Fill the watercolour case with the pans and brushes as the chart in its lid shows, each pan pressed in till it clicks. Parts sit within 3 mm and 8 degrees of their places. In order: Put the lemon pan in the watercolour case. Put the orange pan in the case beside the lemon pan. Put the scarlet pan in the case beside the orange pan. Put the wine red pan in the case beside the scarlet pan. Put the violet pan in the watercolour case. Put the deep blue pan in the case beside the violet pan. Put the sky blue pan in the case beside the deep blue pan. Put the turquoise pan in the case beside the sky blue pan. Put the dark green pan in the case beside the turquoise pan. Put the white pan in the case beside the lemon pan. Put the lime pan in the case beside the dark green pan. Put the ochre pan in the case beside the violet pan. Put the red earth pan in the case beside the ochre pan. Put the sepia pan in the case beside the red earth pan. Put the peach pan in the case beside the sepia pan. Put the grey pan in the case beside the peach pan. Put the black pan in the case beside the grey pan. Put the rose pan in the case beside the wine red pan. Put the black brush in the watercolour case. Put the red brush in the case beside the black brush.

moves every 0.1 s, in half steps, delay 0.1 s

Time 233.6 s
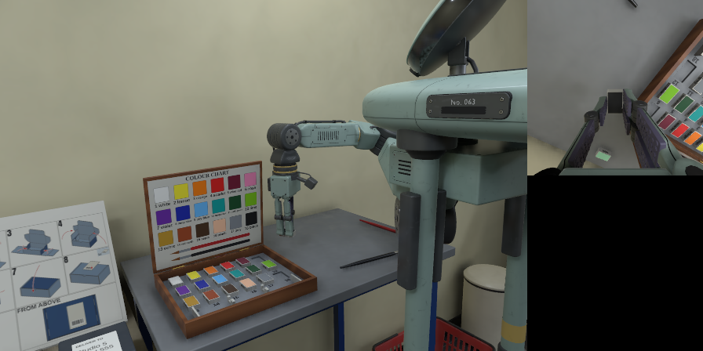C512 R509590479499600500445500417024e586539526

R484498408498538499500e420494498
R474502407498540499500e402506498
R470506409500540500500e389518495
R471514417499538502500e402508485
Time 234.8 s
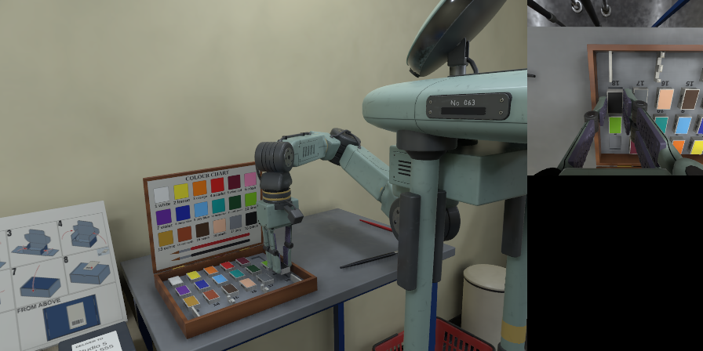C512 R501597449501600500413500450024e553543523

R499508502
R497518500
R497520500
R500516500
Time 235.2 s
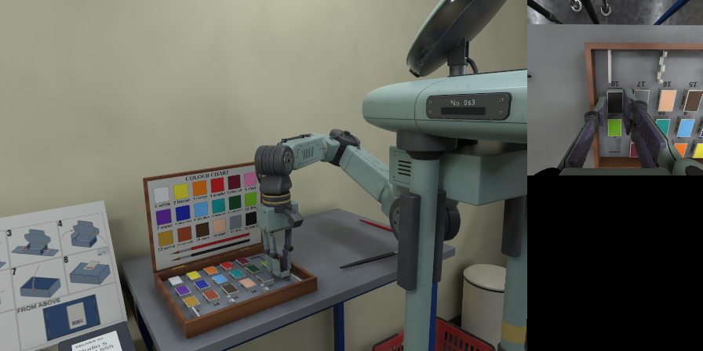C512 R501600449501600500413500450024e552544523

R500514500
R500518500
R500522500
R500532500
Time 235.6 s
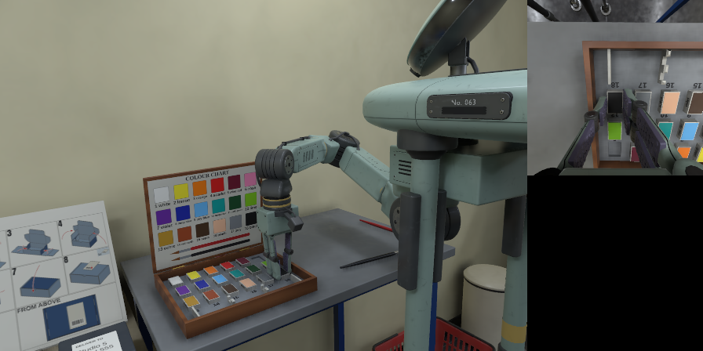C512 R501601449500600500413500450024e552544523

R500534500500500500500
R500530500
R500516500
R500500500
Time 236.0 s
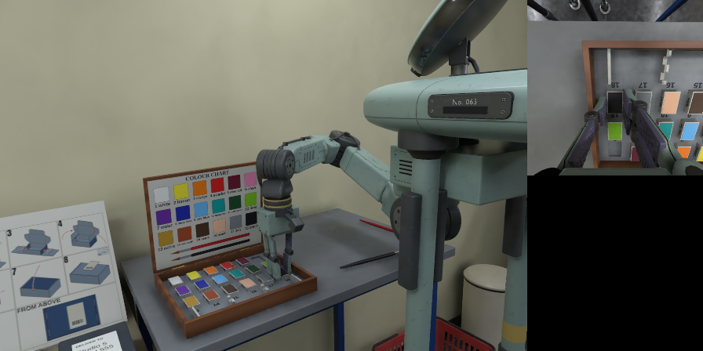C512 R501601449500600500413500451024e552544524

R500496500
hold
hold
R498496499500500500510
R500496500500500500506
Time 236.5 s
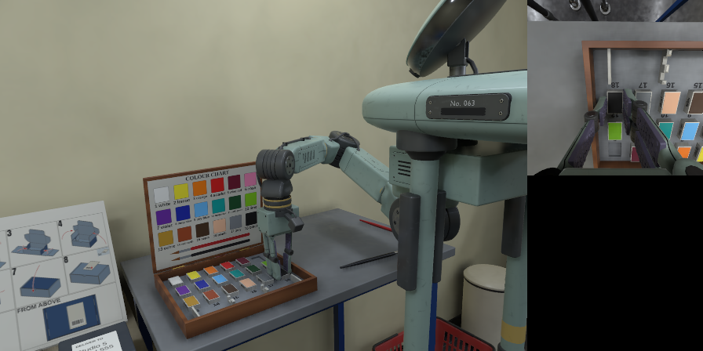C512 R501601449499600500413500451025e552545524

hold
R500498500
R500498500
R500488500
